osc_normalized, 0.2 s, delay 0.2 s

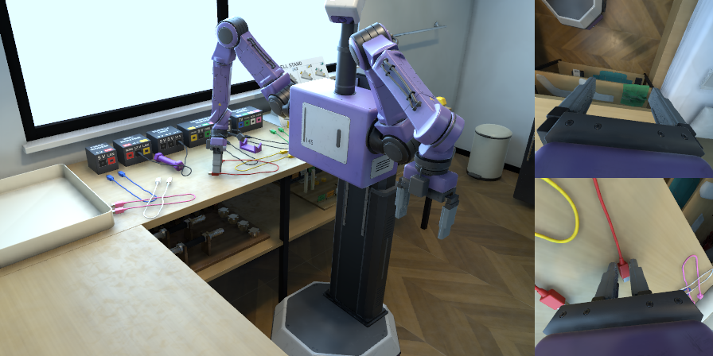R 235 -453 20, 30 25 -92, 62 68 39, 23. L 329 486 278, 0 0 -100, 0 100 0, 94. Base. Camera 1117 931 801, -57 -69 -45, -77 63 0

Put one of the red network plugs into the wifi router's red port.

[-0.003, -0.005, 0.000, -0.005, 0.001, 0.002, 1.00, 0.000, 0.000, 0.000, 0.000, 0.000, 0.000, -1.00, 0.000, 0.000, 0.000]
